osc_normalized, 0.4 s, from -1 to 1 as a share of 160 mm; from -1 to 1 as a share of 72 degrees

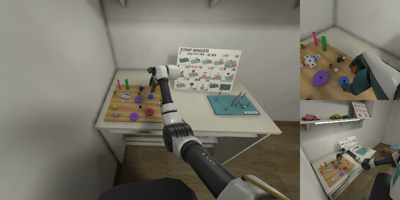R 688 -107 92, -1 36 -93, 100 1 0, 30, tips 15 15 124, 15 78 125, 6 43 74, -10 40 66, -22 39 60. Base. Head -8 43. Camera 101 -14 598, 68 -10 -72, -14 -99 1

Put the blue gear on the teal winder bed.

[-0.017, 0.000, -0.202, 0.000, -0.005, -0.007, 0.37, 0.000, 0.000, 0.000, 0.000, 0.000, 0.000, 0.000, 0.000, 0.000, 0.000, 0.000, 0.000, 0.000, 0.000, 0.000, 0.000, 0.000, 0.000, 0.000, 0.000]
